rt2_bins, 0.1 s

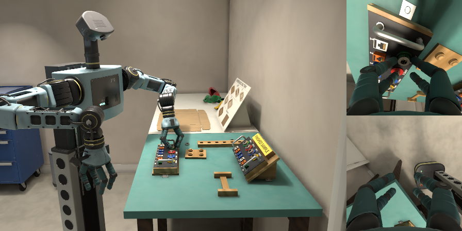R 364 -390 111, 0 0 -100, -99 11 0, 38, tips 18 -27 131, 19 27 131, -19 26 131, -19 -26 131. L 362 152 57, 23 -23 -95, 71 70 0, 25, tips 19 20 131, 19 -21 131, -19 -20 131, -19 20 131. Base. Camera 951 -1045 561, -42 87 -26, 90 43 -3

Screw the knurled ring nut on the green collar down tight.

0 128 128 128 128 128 128 169 128 128 128 128 128 128 128 128 128 128 128 128 128 128 128 128 128 134 212 128 126 128 128 130 128 128 130 128 128 126 128 128 128 128
